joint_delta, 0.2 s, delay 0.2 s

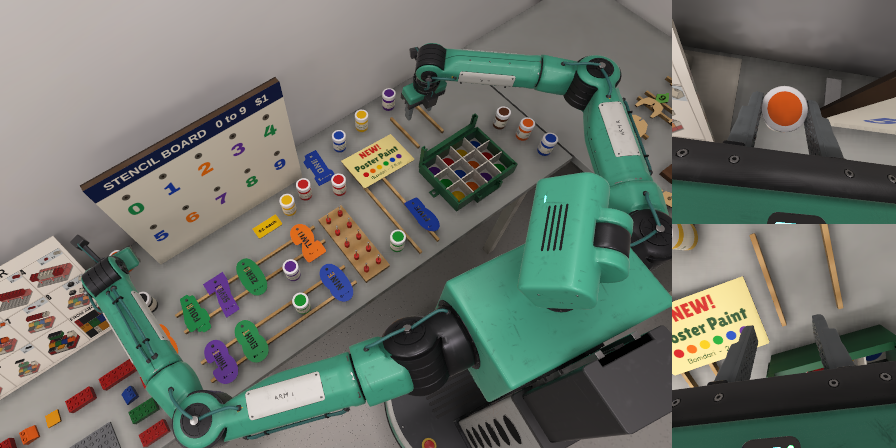R joints 92 27 -91 82 -95 86 -127, 698 -124 133, 13 -1 -99, 3 -100 1, 55. L joints 55 81 -51 70 88 -52 -6, 630 774 147, 64 10 -76, 15 -99 -1, 41. Torso joints 570. Base. Camera -45 404 1221, 43 -13 -89, -42 -90 -7

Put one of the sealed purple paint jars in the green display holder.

R491389501258467449421500 L444627480657662545388494 B500500500
